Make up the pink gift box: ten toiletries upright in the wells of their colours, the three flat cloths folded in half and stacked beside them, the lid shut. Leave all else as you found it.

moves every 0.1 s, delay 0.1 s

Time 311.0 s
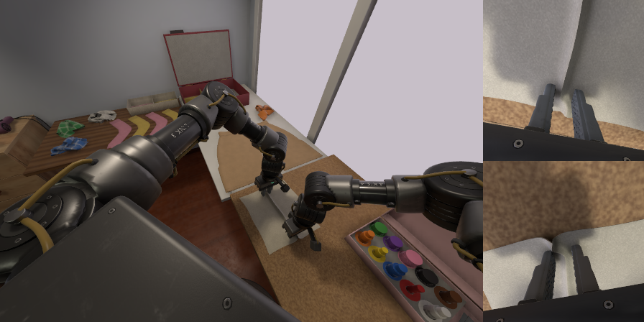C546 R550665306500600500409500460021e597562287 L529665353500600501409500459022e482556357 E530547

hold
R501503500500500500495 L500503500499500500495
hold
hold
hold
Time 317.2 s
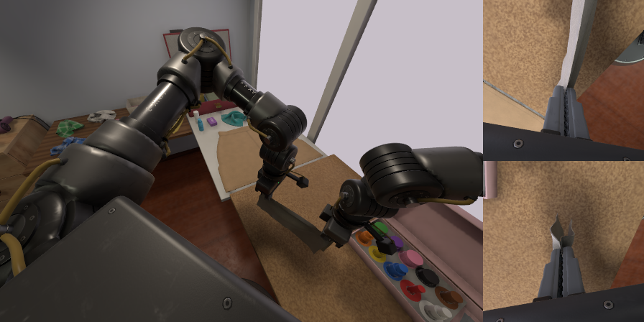C546 R561625291500600500433500426002e613530274 L523625325500600500433500425002e478528355 E530547

hold
hold
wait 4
B500500498
B500500492
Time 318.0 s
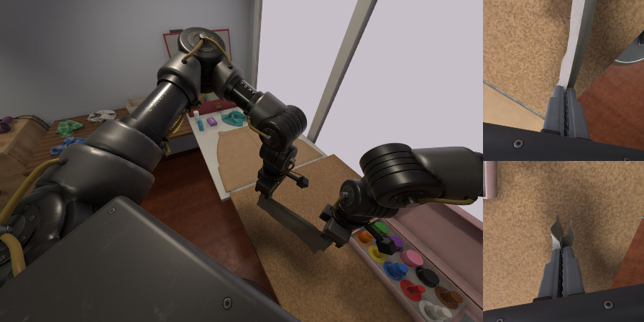C546 R561625291500600500433500426002e613530274 L523626325500600500433500426002e478528355 E530547

B500500483
B500500473
L501500499 B500500464
B500500456
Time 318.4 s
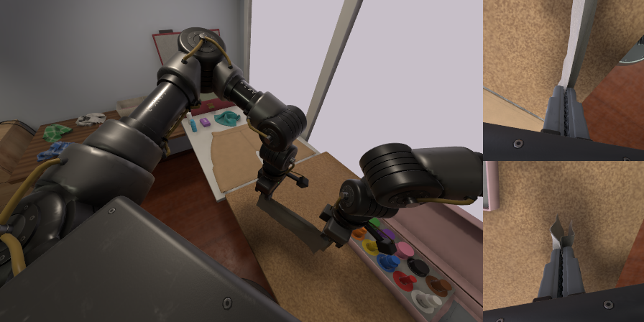C546 R561625291500600500433500426002e613530274 L523626325500600500433500425002e478528355 E530547

R501500499 L501500499 B500500447
B500500440
B500500434
B500500430
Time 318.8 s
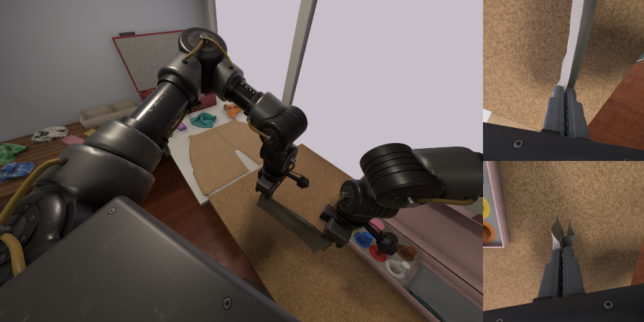C546 R561625291500600500433500425002e613530274 L523626325500600500433500425002e478528354 E530547

R501499499 B500500424
B500500421
L501499500 B500500418
B500500416
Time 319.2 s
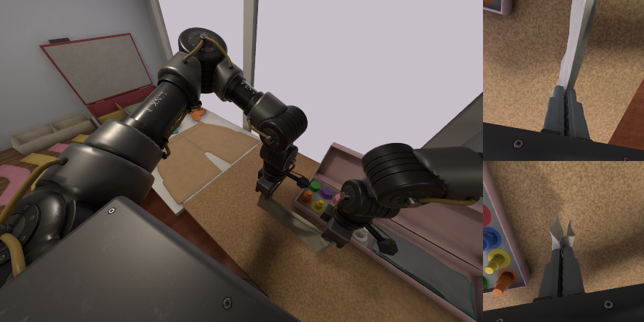C546 R561625291500600500433500425002e613530273 L523626325500600500433500425002e478528354 E530547

B500500415
B500500415
R500500499500501500500 B500500418
B500500419
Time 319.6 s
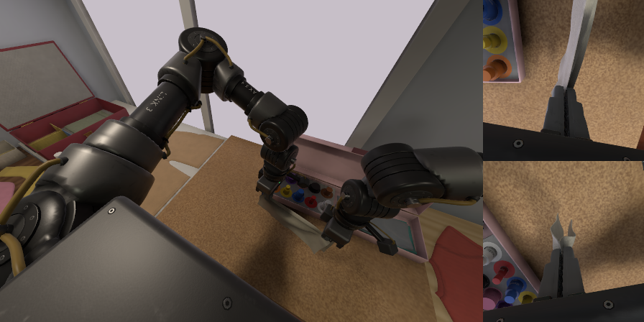C546 R561625291500600500433500426002e613530274 L523625325500600500433500425002e478528354 E530547

B500500423
B500500428
L499500500 B500500435
R499500500 B500500441
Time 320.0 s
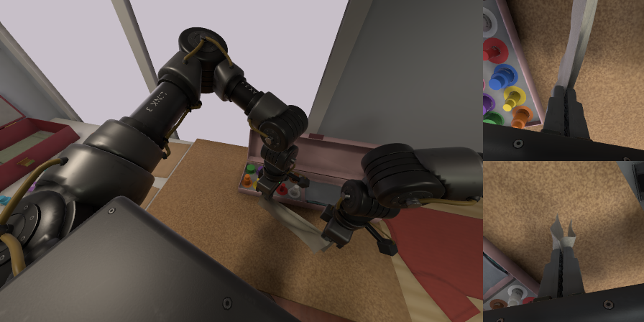C546 R561625291500600500433500426002e613530274 L523625325500600500433500425002e478528355 E530547

L498500500 B500500448
B500500455
B500500464
B500500472
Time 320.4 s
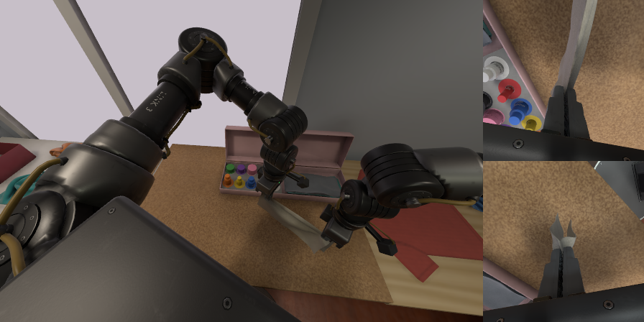C546 R561625291500600500433500426002e613530274 L523625325500600500433500425002e478528355 E530547

R499499501 B500500482
L498500501 B500500491
R499500501500499499500
hold
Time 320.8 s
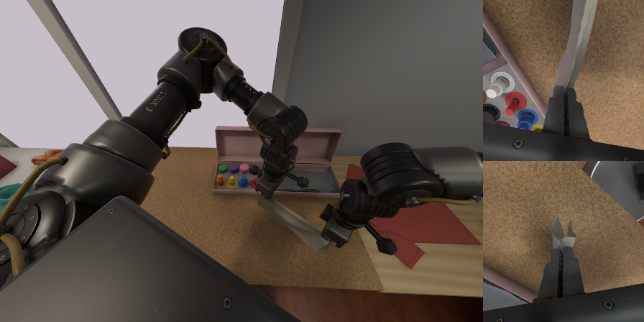C546 R561625291500600500433500426002e613530274 L523626325500600500433500425002e478528355 E530547

hold
hold
hold
hold
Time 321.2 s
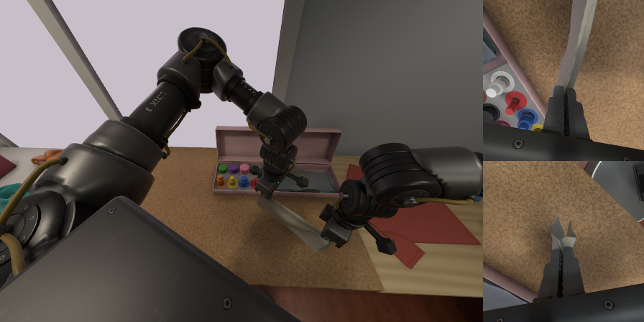C546 R561625291500600500433500425002e612530274 L523626325500600500433500425002e478528355 E530547

hold
hold
hold
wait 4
R503499502500499500500 L502499500501498500500
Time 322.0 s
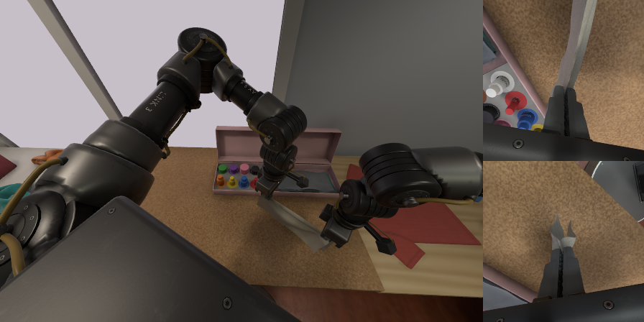C546 R561625291500600500433500425002e613530274 L523626325500600500433500425002e478528355 E530547

R506498505501497500500 L505498501502496500500
R509498507502496499500 L509497501502494500500
R511498508502495499500 L511496501502493499500
R514497511502494499500 L512495501503492499500
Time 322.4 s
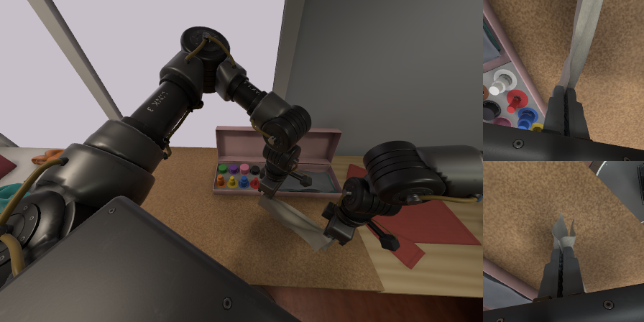C546 R564625293501600502438502422002e614529273 L526625325501600503439502421002e480527353 E530547

R516496513503493499500 L513494502504491499500
R518495514503492499500 L515494503504489499500
R520495515504492499500 L517494503505488498500
R523494518504490499500 L518493504505487498500
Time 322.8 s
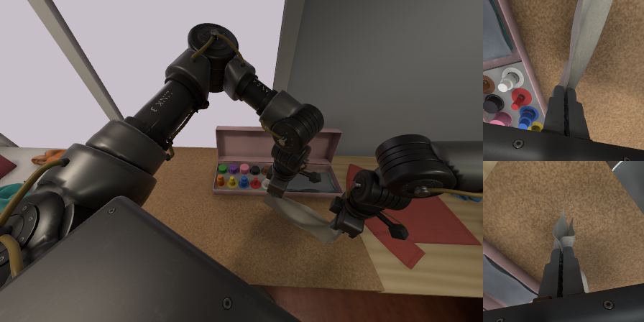C546 R571623299502600506446506416002e619528269 L532622326502600508452508413002e486525350 E530547

R524494520504489499500 L519493505505486498500
R525494520504489499500 L518493507505486499500
R525494521505489499500 L516494509506487499500e517488486
R525494522505488499500 L515495513506489499500e515484485
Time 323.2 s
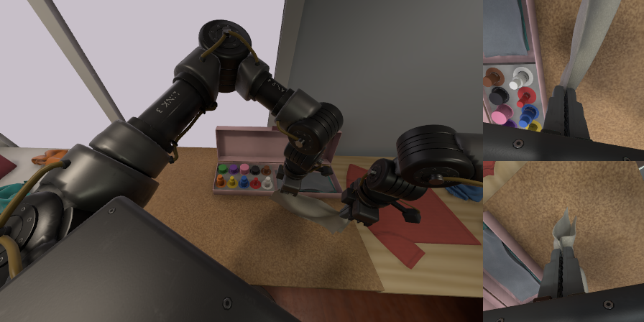C546 R582621307502599512460512409002e624528263 L539620329501599516470516406002e493523345 E530547

R524494524505488499500 L515495516506492498500e511488488
R521495526505490498500 L513496520505494498500e506495494
R518496529505492498500 L511497524506494498500e504498497
R514497532505493498500 L508498527506494498500e504501498
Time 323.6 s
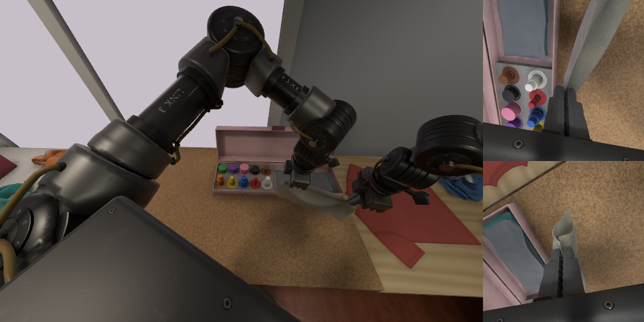C546 R591619318501598519474518405002e625528261 L545618337502597524480523405002e496520342 E530547

R512498533506494498500 L508499527507494498500e504502498
R510498533506494498500 L508499528507494498500e504502498
R509498533506495498500 L507499527507494498500e504502498
R508498533506495498500 L506499528507494497500
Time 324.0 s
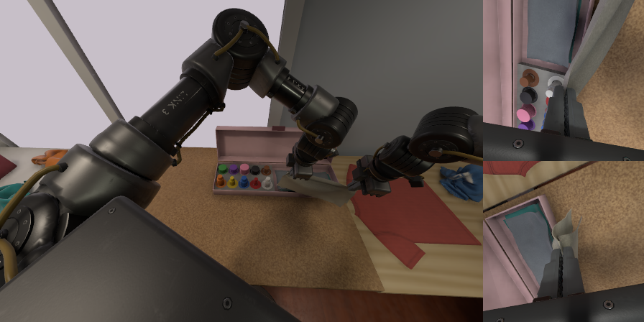C546 R596618331502597526483526405002e623529264 L548618348502595532489532406002e498521341 E530547

R507499533506495498500 L505500528506494498500
R508499534506494498500 L504500529505496498500
R508499534506495498500 L503500529505499499500
R507499534506495498500 L502501528504500500500
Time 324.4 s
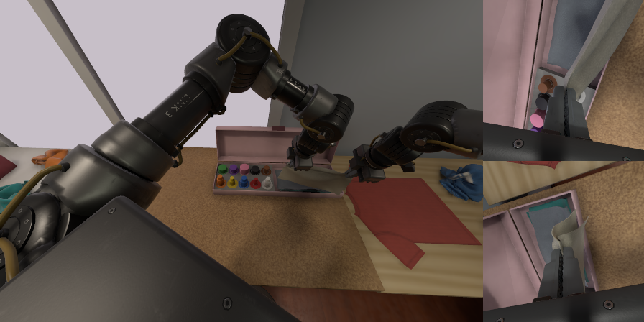C546 R599617345502594534491534406002e620531268 L550618359503592539495539408002e498523342 E530547

R506500534506496498500 L502502527504500500500
R504500535506498499500 L501503526504500500500
R504501534505500499500 L500503525504500500500
R503502533504500499500 L500503523503500500500
